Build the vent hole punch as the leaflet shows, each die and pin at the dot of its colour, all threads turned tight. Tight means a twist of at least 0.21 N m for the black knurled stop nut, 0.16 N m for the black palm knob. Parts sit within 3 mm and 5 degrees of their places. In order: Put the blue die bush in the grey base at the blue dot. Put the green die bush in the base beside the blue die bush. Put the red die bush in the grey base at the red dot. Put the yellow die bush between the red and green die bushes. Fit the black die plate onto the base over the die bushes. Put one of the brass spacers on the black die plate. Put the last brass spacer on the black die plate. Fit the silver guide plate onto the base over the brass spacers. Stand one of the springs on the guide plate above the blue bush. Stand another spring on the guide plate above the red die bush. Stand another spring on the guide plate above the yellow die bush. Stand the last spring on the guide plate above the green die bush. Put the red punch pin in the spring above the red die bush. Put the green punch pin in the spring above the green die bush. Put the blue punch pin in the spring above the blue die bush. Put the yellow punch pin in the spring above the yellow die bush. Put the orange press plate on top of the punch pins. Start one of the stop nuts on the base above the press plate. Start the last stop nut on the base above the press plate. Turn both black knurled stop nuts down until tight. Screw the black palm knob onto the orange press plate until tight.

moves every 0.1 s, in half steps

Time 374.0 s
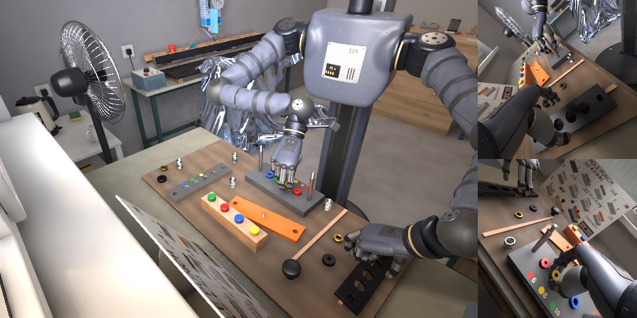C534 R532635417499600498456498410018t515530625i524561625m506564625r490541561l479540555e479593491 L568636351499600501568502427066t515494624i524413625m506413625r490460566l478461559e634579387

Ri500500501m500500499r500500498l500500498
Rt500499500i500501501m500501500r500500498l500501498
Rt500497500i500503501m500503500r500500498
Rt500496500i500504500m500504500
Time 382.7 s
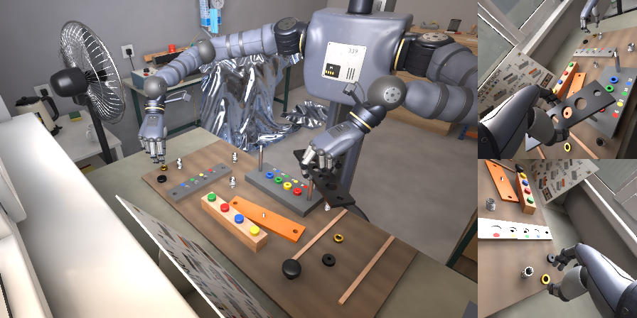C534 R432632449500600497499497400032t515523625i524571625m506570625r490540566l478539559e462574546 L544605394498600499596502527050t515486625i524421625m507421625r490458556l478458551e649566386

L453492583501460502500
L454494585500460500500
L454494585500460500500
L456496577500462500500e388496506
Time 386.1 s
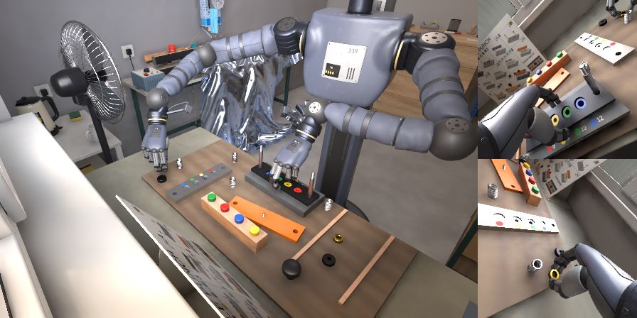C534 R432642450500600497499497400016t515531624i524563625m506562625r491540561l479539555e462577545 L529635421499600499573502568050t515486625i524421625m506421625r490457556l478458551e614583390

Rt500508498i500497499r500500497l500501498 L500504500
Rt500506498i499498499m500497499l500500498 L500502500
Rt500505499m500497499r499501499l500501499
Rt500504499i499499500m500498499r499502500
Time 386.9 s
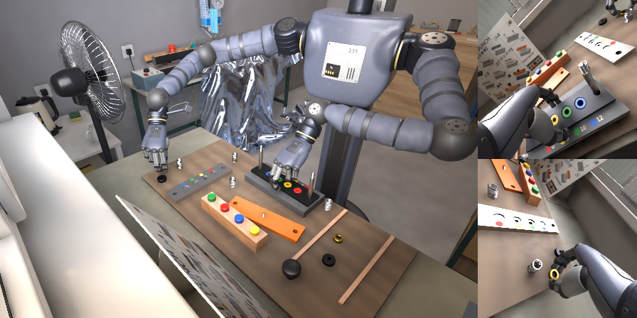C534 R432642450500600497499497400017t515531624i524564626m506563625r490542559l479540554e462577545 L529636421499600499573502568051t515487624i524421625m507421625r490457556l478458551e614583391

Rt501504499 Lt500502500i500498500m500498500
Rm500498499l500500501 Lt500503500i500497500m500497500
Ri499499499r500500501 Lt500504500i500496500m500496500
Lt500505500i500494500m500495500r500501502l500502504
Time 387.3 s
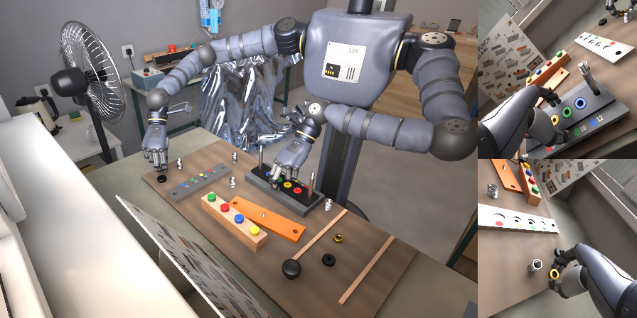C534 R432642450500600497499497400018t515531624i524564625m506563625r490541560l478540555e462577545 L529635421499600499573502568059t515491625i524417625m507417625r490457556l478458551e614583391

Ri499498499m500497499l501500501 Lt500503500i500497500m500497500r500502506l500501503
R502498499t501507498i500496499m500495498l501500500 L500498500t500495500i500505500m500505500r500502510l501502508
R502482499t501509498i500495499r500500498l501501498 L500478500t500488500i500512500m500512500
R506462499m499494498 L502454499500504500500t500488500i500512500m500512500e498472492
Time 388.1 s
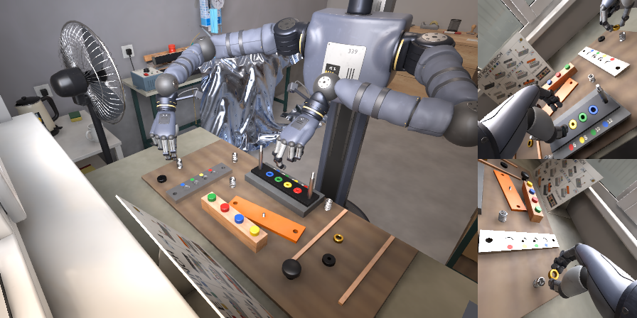C534 R444628448500600497499497400017t516531624i524564626m506562625r490542557l478542552e462572549 L531613418498600498579502562035t515479625i524429625m507429625r490459566l479461560e616571387

R598464485t500506498i499498499r500500501 L544440432500516500500t500490498i499504499m499504498r500500498l500500499
R600466484t500505499m500497499l500499501 L554472413500516500500t500497500i500501500m500502500r500501500l501500500
R598466485t500503499i500499499m500498499r500499503l500499502 L560494403500516500500t500499500m500500501
R599466487t500505499i500498500m500497499l501499503e496490488 L562506402500514500500t500503501m500498501r500500501l500500501e614492506
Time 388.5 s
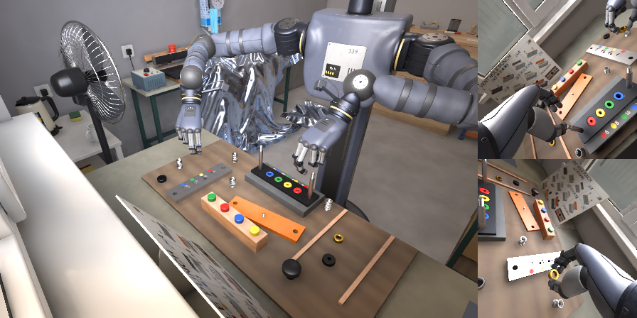C534 R465621445500600497499497400018t515530624i524564625m506562625r490542559l478541553e462570550 L542608399498600499585502552030t515475624i524430625m506430626r490460566l479461559e638566385

R599466487t500507499i500497500l501500501 L560512403501514502500e606490513
R598466485t500508498m500496498r500500499 L559516406501514502500t500501500
R598468485r500501498l500500499 L555532411498514501500
R598466485t500506499i499498499m500497499 L547552421498516501500
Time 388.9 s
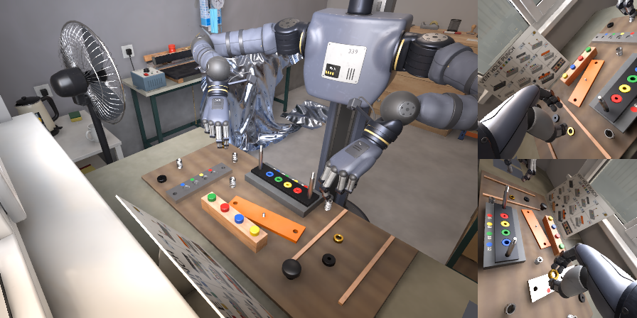C534 R487614442500600497499497400017t515531624i524564626m506562625r490542559l479541553e461570545 L554613380497600499590503543032t515476624i524430625m506429625r490460566l479461560e657566388

R598468485t500504499r499500500 L534574444500516500500
R596468486t500503499i500499499m500498499r500499502l500500501 L521586467500512500500
R594470485m500498499l500500502e498500427 L509574486500508500500
R586476487i500499500r500499503e501498428 L503550496498506501500
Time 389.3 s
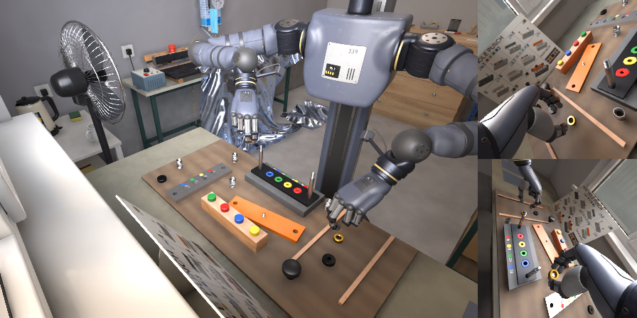C534 R507607439500600497499497400018t515530624i524564625m506562625r490541560l478540554e460571532 L558629373497600499594503535032t515477624i524430625m506429625r490460566l479461560e662571390

R557498493502498499500t500506499i499498500m500497499 L500528500
R526518498t501509498i499496499m500495498r500501499l501500499 L500514500
R507520501r500501497l501501498 L498504501
R501512502
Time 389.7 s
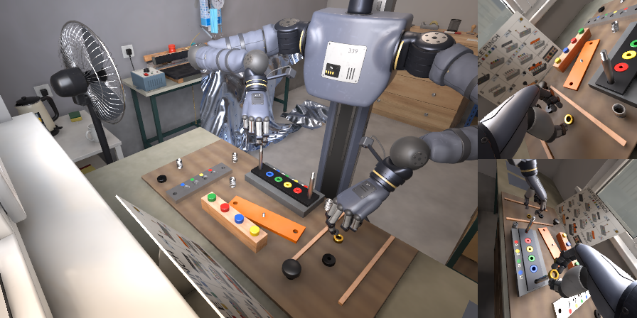C534 R513610439500600498500498400017t515531624i523563625m506562625r490542559l479541554e461572525 L558632373497600499594504534032t515477624i524430625m506429625r490460566l479461560e662572391

Rt500507498i500497499m500496499r500501497l500501498
Rl500500499
Rr500500499
R500500500t500506499
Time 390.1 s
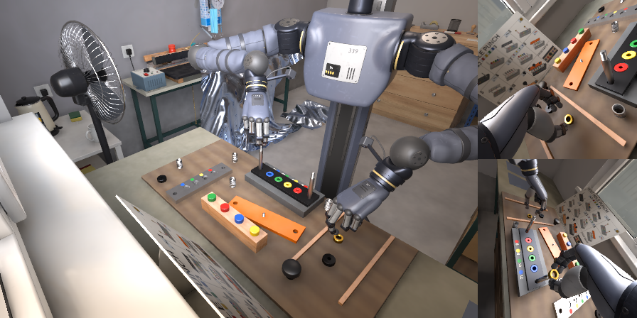C534 R513610439500600498500498400017t515531624i524563625m506562625r490542557l478541552e461573526 L558632373497600499594504534032t515477624i524430625m506429625r490460566l479461560e662572391

Ri499498500r500500501
Rl500499501
Rm500497499
Rt500505499i500498500r500500501
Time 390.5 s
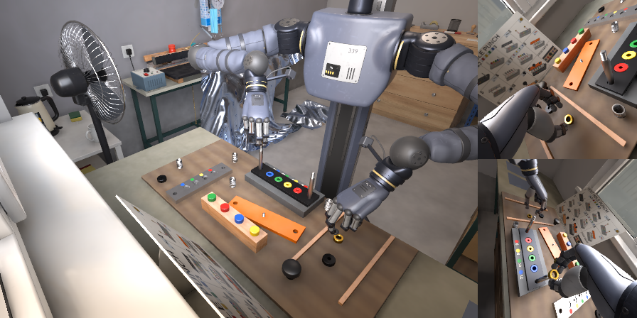C534 R513610439500600498500498400017t515531625i523564626m506562625r490542558l478540553e461573526 L558632373497600499594504534032t515477624i524430625m506429625r490460566l479461560e662572391

Rt500503499i500499500m500498499r500499502l501500502 L500502500
R501500497498502501500r500499503 L500512500501502497500
R501502497t500502499m500499499r500499503l501499503 L501522502
R502506499r500499503 L501532502
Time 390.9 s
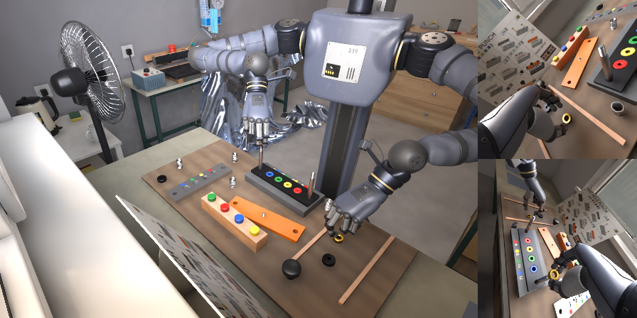C534 R513611438500600497499497400018t515530625i524564626m506563625r490541562l479540556e461573525 L558635373498600499594502533032t515477624i524430625m506429625r490460566l479461560e661573390

R500510500m500499500l500499502 L501536502
R500516500t501505499m500498499 L500534500
R500520500t501507499i500498499m500497499r500500499l500501500 L500526500
R500520500r500501498l500501498 L500516500
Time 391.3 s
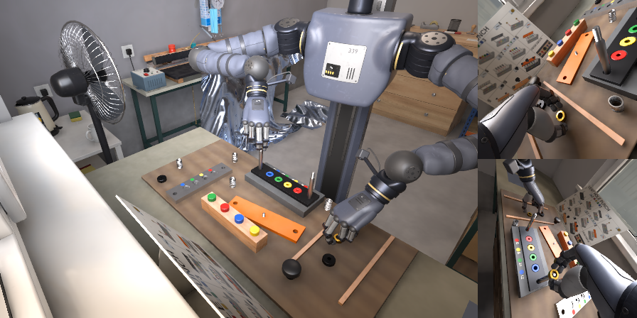C534 R513614438500600497499497400017t515531624i524564626m506563625r490541563l479540557e461575526 L558641374498600499594502533032t515477624i524430625m506429625r490460566l479461560e660576391

R500520500i499497499 L500506500t500495500i500504500m500504500
R500528500t500505499r499501498l500500498 Li500505500m500505500
R500536500t500504499i499498500 L500502500t500494500i500505500m500505500
R500544500 L500502500t500495500i500505500m500505500
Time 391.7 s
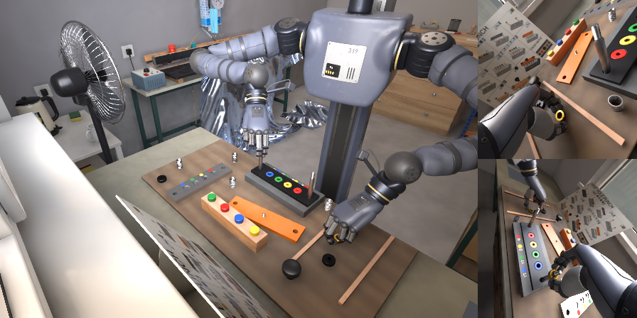C534 R513621438500600497499497400018t515530625i523564626m506563625r490542560l478540555e462578527 L558642374498600499594502533023t515473625i524435625m506434625r490460566l479461560e660576391

R500548500t500503499m500498500r500500501l501500501 Lt500492498i499503499m500504499r500500499l500500499
R500546500i500499499 Lt501482495i499508498m500508497r500500497l500500497
R500542500t500502499r500499502l501500502 Lt501481494i499508497m500508496l501500497
R500532500m500499499r500499502 Lt501487496i499507498m500506497r500500497
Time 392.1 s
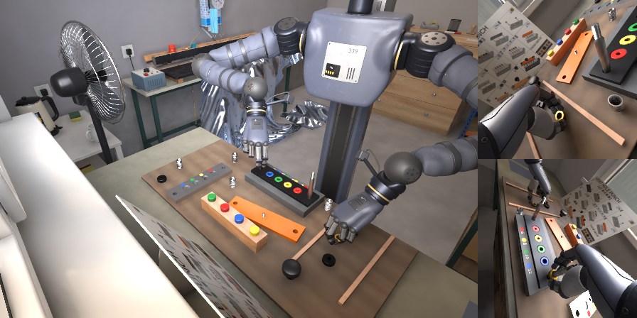C534 R513630438500600497499497400018t515530624i523564625m506563626r490541562l479540556e463582528 L558642374498600499594502533016t515469624i524438625m506437625r490460564l479461557e660576391

R500522500t500503499m500498499 Lt501490497i499505499m500506498r500500497l501499497
R500514500t501507499i500498500m500497499 Lt500492498i499503500m500504499r500500497
Rt501510497i500496499m500495498r500501498l500500498 Li499503499r500500497
R498502501t501511497i499495499r500500497 Lr500500497l500500498
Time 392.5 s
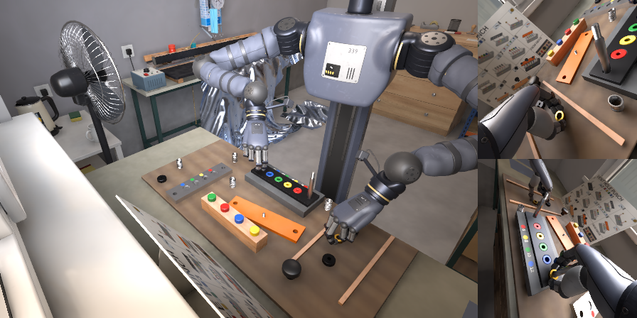C534 R513633438500600497499497400017t515531624i524563625m506562625r490541562l479540556e463584528 L558642374498600499594502533017t515469624i524438625m506436625r490460560l479460555e660576391

Rt501510498i499496499 Lt501493498l500500498
Rt500508498r500501497l500501498 Lr500499497l500500498
Rr500501497l500501498 Ll500499498
Rt500505499i500497500m500497499r500500498
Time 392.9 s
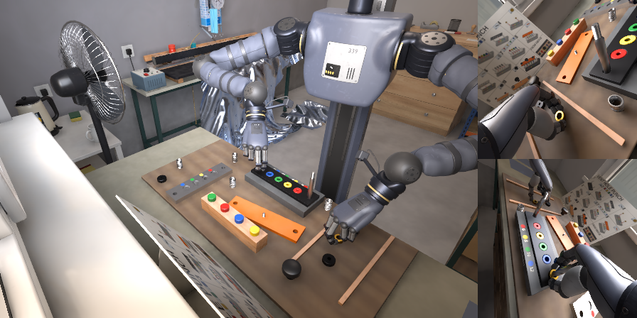C534 R513633438500600497499497400017t515531624i523564625m506562625r490542558l478541553e463584529 L558642374498600499594502533017t515470624i523438625m506436625r490459557l479459552e660576391

Rt500502500i500499500m500499500r500499501l500499501
Rt500499500i500501500m500501500 Lr499499499l500499499
Rt500498500i500503500m500502500
Rt500497500i500504500m500504500r500500501
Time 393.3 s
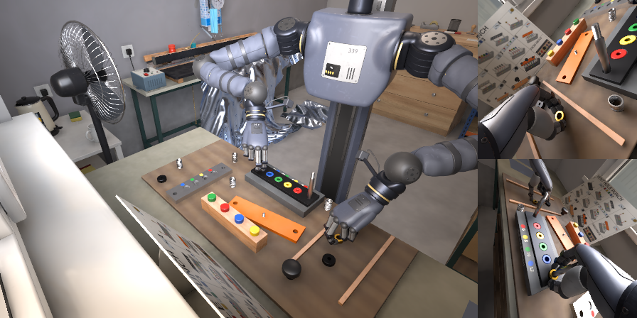C534 R513633438500600497499497400021t515529625i524565626m506564625r490540560l478540554e463584529 L558642374498600499594502533017t515470624i523438625m506436625r490458556l478458551e660576391

Rt500497500i500504500m500504500 Lr500498499
Rt500497500i500502500m500504500r500500502l501500502
Rr500500503l501499502
Rr500500504l501499503
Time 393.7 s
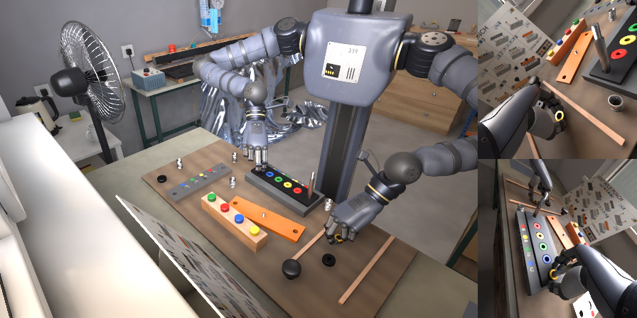C534 R513633438500600497499497400027t515526625i524568626m507568625r490540562l479539556e463584529 L558642374498600499594502533017t515469624i523438625m506436625r490457556l478458551e660576391

hold
R502496499r500500502l500500502 L500498500
R502480499r500500502l500500502e495486494 L501480502
R500456500t500497500i500503500m500503500e492474493 L498458505e504478495
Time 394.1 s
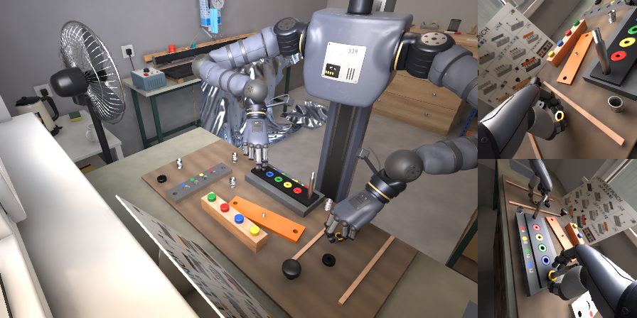C534 R513630438500600497499497400028t515526625i524568626m507568625r490540565l479539559e463583528 L558639374498600499594502533017t515470624i523438625m506437625r490457556l478458551e660576391

R498430501t500488500i500512500m500512500e491464491 L491436518
R496412500t500481500i500519500m500519500 L484426535
R480412497 L476424558
R463428494500498500500 L472428571
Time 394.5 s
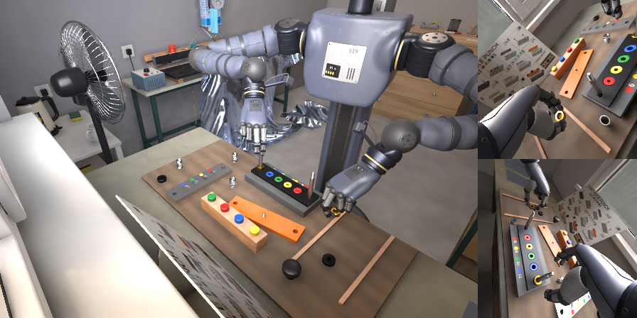C534 R510613438500600497499497400063t515508625i524586626m507586625r490540566l479539559e461575527 L555624383498600499594503533017t516470624i523438625m506437625r490457556l478458551e660571389

R456460494500484500500 L467430576t500492498m499505498
R453492493500470500500 L465432577t500490498i500504499m499506498
R444516491500464500500 L467432576t500489498i500505499
R434530489500462500500 L471440569t500488497
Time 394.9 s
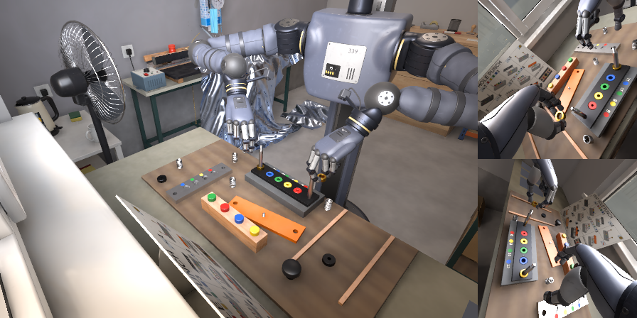C534 R499612436500600497520497402066t515506625i524587626m507588625r490540566l479539559e460571533 L548610399498600499594503533017t515469624i524438625m505437625r490457556l478458551e651567387

R424542488500462500500 L480474549i499505499m500507498
R420546485500462500500 L491508525t500493498i499503499m501505498e480498497
R418548486501462502500 L497518508t500495499i499502500m501504499
R418548486501462502500 L498510501t500497499i500501500m500503499r500501502l500501501
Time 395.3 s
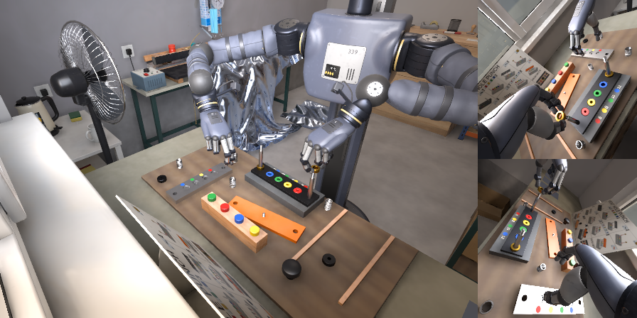C534 R482621433501600498546498411066t515506625i524587626m507588625r490540566l479539559e460574533 L546610404498600499594502533018t515470624i524438625m506437625r490457556l478458551e646566385

R421548487501462502500 Lr500501503l501501502
R424546488498462501500 Lr500501503l501501503
R441536490498470501500 Lr500501503
R461524493499482503500 Ll500501502
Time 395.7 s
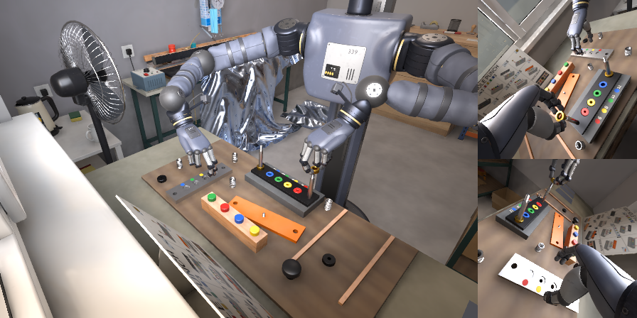C534 R468630430502600498566498425066t515506625i524587626m507588625r490540566l479539559e462579526 L545610404498600499594502533018t515470624i524438625m506437626r490458559l479459554e646567386

R478512498501490502500 L503500501
R488504499501494502500
R493502499
hold
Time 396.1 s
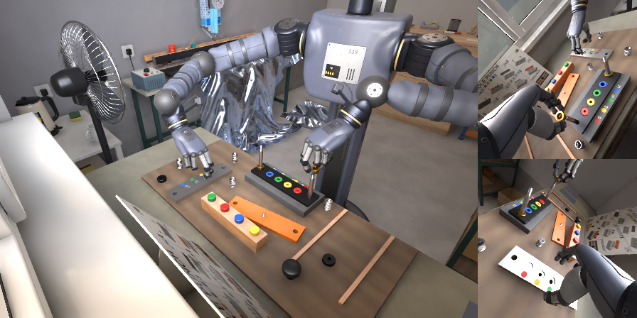C534 R465631430501600499568498427066t515506625i524587626m507588625r490540566l479539559e462579523 L546610404498600499594502533018t515470624i524438625m506437626r490459560l478460555e646567386

R500500500
hold
hold
R501512502499500498500 L498498501
R501524502e502504499 L494498501
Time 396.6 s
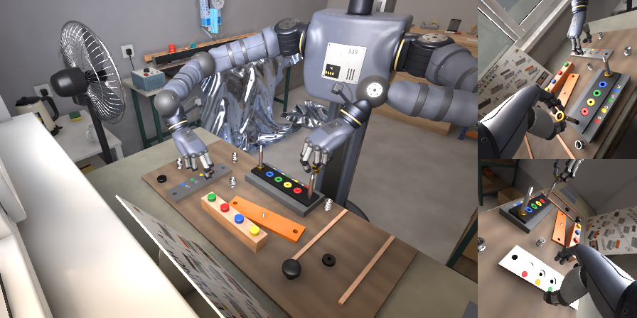C534 R465633430501600498568498427066t515506625i524587626m507588625r490540566l479539559e462580523 L545610404498600499594502533018t515470624i524438625m506437626r490459560l478460555e646567386

R501534502 L494500501
R500534500 L498504501
R502534499 L501508502
R502526499 L500510500
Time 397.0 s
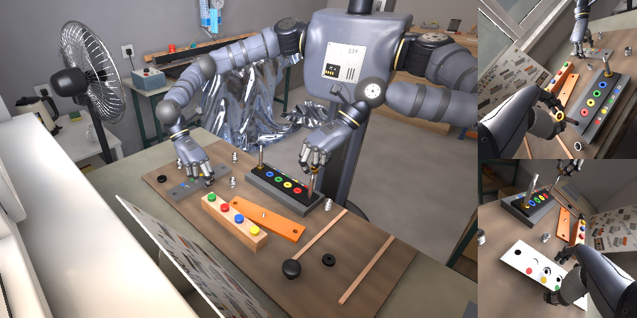C534 R465640430502600498568498427066t515506625i524587626m507588625r490540566l479539559e463582522 L545611404498600499594502533018t515470624i524438625m506437626r490459560l478460555e645567385

R500516500 L500516500
Rt500503500i500497500m500496500 L500520500
Rt500511500i500489500m500488500 L500520500
R500500500t500511500i500489500m500488500 L500520500
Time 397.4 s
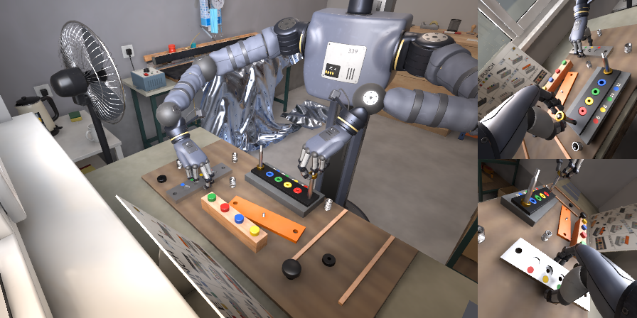C534 R465641430502600498568498427054t515512625i524581626m507581625r490540566l479539559e464583522 L545615404498600499594502533018t515470624i524438625m506437626r490459560l478460555e646569386

Rt500510500i500489500m500488500 L500526500
Rt500503499i500498499m500498499 L501536502
Rt501516498i499493499m499493498r500500498l500501498 L500544500
Rt502529494i498489498m499488496r500500497l501500497 L500548500
